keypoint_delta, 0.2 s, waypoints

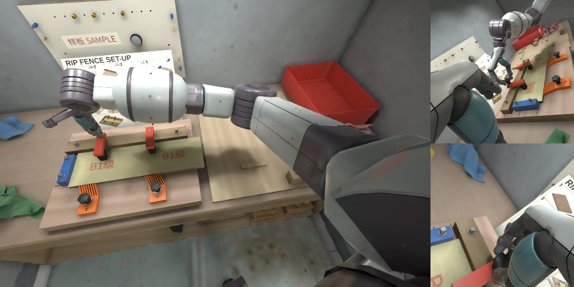R -429 518 436, 0 100 -1, -74 1 67, 21, tips 22 38 152, 35 80 154, 8 80 154. L -710 413 186, 26 94 23, -71 34 -62, 119, tips 21 14 152, 30 -130 154, 6 -130 154. Base. Head -27 54. Camera 653, 0 81 59, 100 0 0

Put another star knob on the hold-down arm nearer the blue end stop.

R499503498481500504523500500t501509498i498495499m500495499 L499499500501500501501500501m500500500 B500500500 E500500
